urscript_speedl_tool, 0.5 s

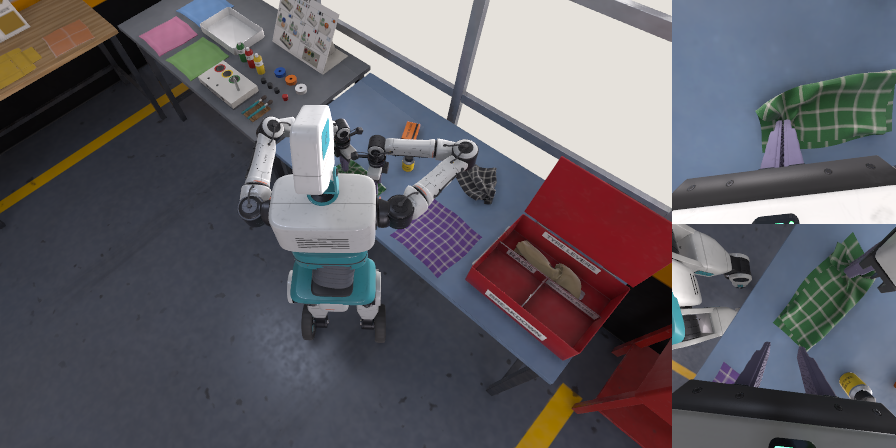R 56 1386 938, 0 100 0, 28 0 96, 50. L -77 1468 1105, 0 100 0, 61 0 -79, 3. Base. Camera 1489, -7 87 48, 100 8 0

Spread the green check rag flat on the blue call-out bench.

speedl(in_tool([0.000, 0.000, 0.000, 0.00, 0.00, 0.00]), a=5) # right
rq_move(155) # right
speedl(in_tool([0.001, -0.012, -0.001, 0.00, 0.00, 0.00]), a=5) # left
rq_move(135) # left
set_base([0.000, 0.000, 0.000])
